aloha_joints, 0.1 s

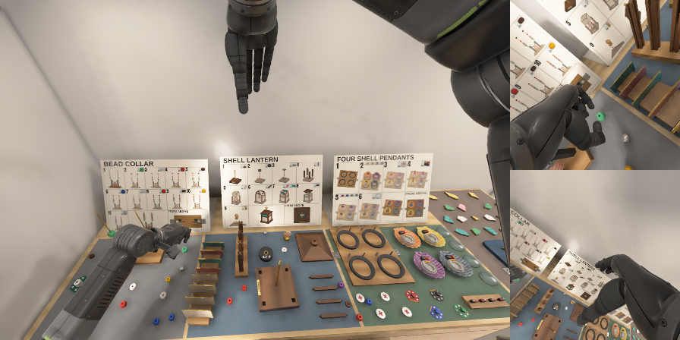R joints 128 14 -79 83 -91 102 -112, 437 0 579, 0 0 -100, 100 0 0, 96, tips 15 -12 123, 21 106 124, 4 106 125, -13 107 122, -28 104 102. L joints 13 32 -16 103 35 -68 -1, 466 240 44, 0 0 -100, -93 38 0, 15, tips 17 -26 106, 17 -69 108, 6 -43 74, -10 -40 66, -21 -39 60. Torso joints 349. Base. Head -3 36. Camera 83 -3 675, 80 -4 -60, -5 -100 0
[0.233, 0.553, -0.287, 1.800, 0.615, -1.187, -0.011, 0.16, 0.017, -0.026, 0.106, 0.017, -0.069, 0.108, 0.006, -0.043, 0.074, -0.010, -0.040, 0.066, -0.021, -0.039, 0.060, 2.234, 0.248, -1.370, 1.442, -1.588, 1.775, -1.950, 1.00, 0.015, -0.012, 0.123, 0.021, 0.106, 0.124, 0.004, 0.106, 0.125, -0.013, 0.107, 0.122, -0.028, 0.104, 0.102, 0.349, 0.000, 0.000, 0.000, -0.052, 0.636]

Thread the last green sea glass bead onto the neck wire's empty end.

[0.247, 0.536, -0.303, 1.730, 0.617, -1.138, -0.044, 0.16, 0.017, -0.025, 0.107, 0.017, -0.069, 0.108, 0.006, -0.043, 0.074, -0.010, -0.040, 0.066, -0.021, -0.039, 0.060, 2.234, 0.248, -1.370, 1.442, -1.587, 1.775, -1.950, 1.00, 0.015, -0.012, 0.123, 0.021, 0.106, 0.124, 0.004, 0.106, 0.125, -0.013, 0.107, 0.122, -0.028, 0.104, 0.102, 0.349, 0.000, 0.000, 0.000, -0.052, 0.636]
